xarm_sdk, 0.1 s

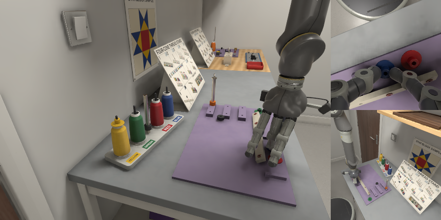R 391 -81 34, 2 5 -100, 39 92 6, 12, tips 0 -20 176, 30 125 157, 0 16 178, -30 121 160. Base. Camera 511 503 404, 33 -83 -44, -94 -35 -4
arm.set_servo_cartesian([391.3, -80.9, 33.8, 176.8, 0.0, 157.2])
arm.set_gripper_position(69)
arm.move_thumb(0.0, -19.9, 175.7)
arm.move_index(30.3, 124.6, 156.9)
arm.move_middle(0.0, 15.8, 178.3)
arm.move_ring(-30.3, 120.8, 160.5)
base.move(0.0, 0.0, 0.0)

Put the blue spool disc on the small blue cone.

arm.set_servo_cartesian([391.2, -81.1, 33.9, 176.8, -0.1, 157.2])
arm.set_gripper_position(0)
arm.move_thumb(0.0, -16.9, 174.2)
arm.move_index(30.3, 122.1, 159.0)
arm.move_middle(0.0, 8.9, 175.3)
arm.move_ring(-30.3, 123.2, 158.1)
